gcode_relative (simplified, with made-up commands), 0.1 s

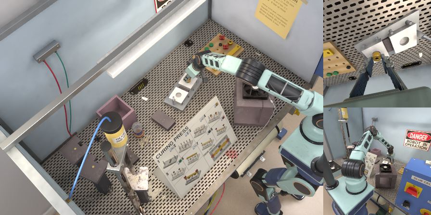R 717 88 86, 39 0 -92, -1 100 0, 29. Base. Camera -114 907 1746, 42 -30 -86, -70 -71 -9

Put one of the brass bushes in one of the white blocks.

G91 G1 X-0.5 Y0.0 Z-1.7 A0.0 B0.0 C0.0 S0.0
